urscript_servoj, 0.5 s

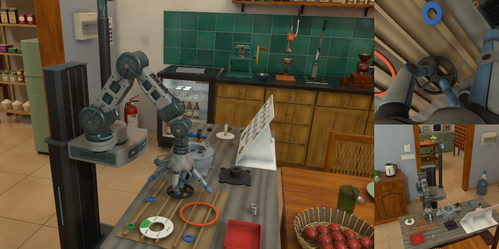R joints 75 -80 27 120 0 34 -87, 439 -127 29, -1 0 -100, -4 100 0, 28, tips 0 -23 158, 124 0 138, 0 24 158, -124 0 138. Torso joints 582. Base. Camera 816 -1187 705, -30 89 -34, 94 33 3
servoj([1.3033, -1.4034, 0.4712, 2.0910, 0.0021, 0.5858, -1.5105])
rq_move(211)
set_thumb([0.000, -0.023, 0.158])
set_index([0.124, 0.000, 0.138])
set_middle([0.000, 0.024, 0.158])
set_ring([-0.124, 0.000, 0.138])
set_torso([0.582])
set_base([0.000, 0.000, 0.0000])

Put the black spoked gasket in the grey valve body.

servoj([1.3020, -1.4038, 0.4793, 2.0929, 0.0028, 0.5731, -1.5083])
rq_move(226)
set_thumb([0.000, -0.018, 0.158])
set_middle([0.000, 0.019, 0.158])
set_ring([-0.125, 0.000, 0.138])
